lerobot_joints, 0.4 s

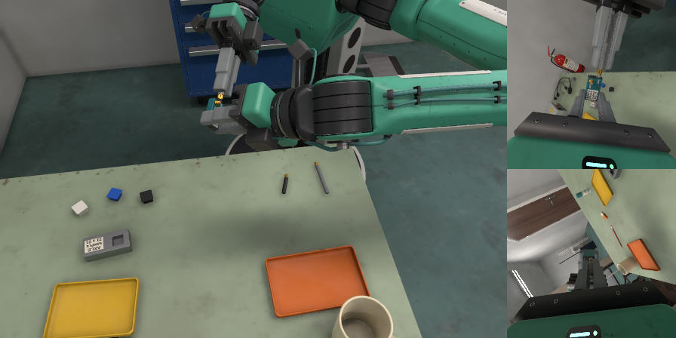R joints 110 3 -92 115 37 -77 21, 512 200 276, 80 48 -35, -43 7 -90, 8. L joints 115 72 -106 111 143 -45 63, 567 236 260, 29 -84 -46, -51 27 -82, 24. Torso joints 557. Camera 859 588 717, -45 -42 -79, -67 74 -2
{"right_j1.pos": 109.8, "right_j2.pos": 3.3, "right_j3.pos": -92.0, "right_j4.pos": 114.8, "right_j5.pos": 36.7, "right_j6.pos": -76.8, "right_j7.pos": 20.9, "right_grip.pos": 7, "left_j1.pos": 115.2, "left_j2.pos": 71.7, "left_j3.pos": -105.9, "left_j4.pos": 110.9, "left_j5.pos": 142.8, "left_j6.pos": -44.8, "left_j7.pos": 63.5, "left_grip.pos": 22, "t1.pos": 557.3}

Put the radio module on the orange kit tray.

{"right_j1.pos": 94.7, "right_j2.pos": 2.4, "right_j3.pos": -80.2, "right_j4.pos": 114.9, "right_j5.pos": 30.0, "right_j6.pos": -85.4, "right_j7.pos": 55.6, "right_grip.pos": 0, "left_j1.pos": 115.0, "left_j2.pos": 71.7, "left_j3.pos": -105.8, "left_j4.pos": 110.8, "left_j5.pos": 143.2, "left_j6.pos": -44.9, "left_j7.pos": 62.9, "left_grip.pos": 1, "t1.pos": 557.4}
